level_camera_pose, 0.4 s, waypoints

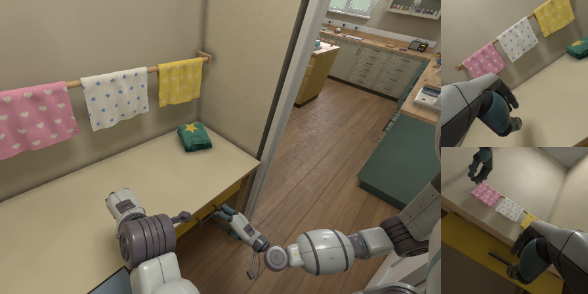R 88 776 517, -62 54 57, -39 -84 37, 28, tips 22 34 153, 30 82 155, 6 83 155. L -202 570 363, -24 94 25, 65 34 -68, 23, tips 21 -37 153, 29 -80 155, 6 -80 154. Base. Camera 1526, 7 61 79, 99 -12 0
R522694379438554557461416537028t500500500i500500500m500500500 L449642341476594525565534432023t500500500i500500500m500500500 B500500500

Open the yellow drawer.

R514700387438554557461416537028
